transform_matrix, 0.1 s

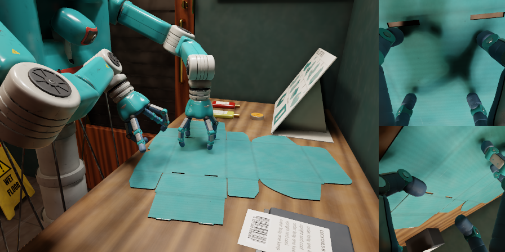R 351 -57 72, 59 4 -81, 81 5 59, 47, tips 0 -30 111, 92 0 112, 0 30 111, -92 0 112. L 445 63 23, 0 -2 -100, 72 70 -1, 98, tips 0 55 123, 59 0 123, 0 -56 123, -55 0 124. Base. Camera 563 -654 340, -19 92 -35, 98 20 1
right matrix: -0.059 0.808 0.586 0.351 0.998 0.046 0.038 -0.057 0.003 0.587 -0.809 0.072; gripper: 0.047; thumb: 0.000 -0.030 0.111; index: 0.092 0.000 0.112; middle: 0.000 0.030 0.111; ring: -0.092 0.000 0.112
left matrix: -0.699 0.715 0.003 0.445 0.715 0.699 -0.017 0.063 -0.014 -0.009 -1.000 0.023; gripper: 0.098; thumb: 0.000 0.055 0.123; index: 0.059 0.000 0.123; middle: 0.000 -0.056 0.123; ring: -0.055 0.000 0.124
base: 0.000 0.000 0.000

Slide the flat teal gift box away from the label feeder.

right matrix: -0.068 0.855 0.514 0.328 0.998 0.058 0.035 -0.068 0.000 0.515 -0.857 0.065; index: 0.094 0.000 0.110; ring: -0.096 0.000 0.108
left matrix: -0.747 0.665 0.002 0.441 0.664 0.746 -0.052 0.076 -0.036 -0.038 -0.999 0.025; gripper: 0.101; thumb: 0.000 0.057 0.123; index: 0.057 0.000 0.123; middle: 0.000 -0.057 0.123; ring: -0.057 0.000 0.123
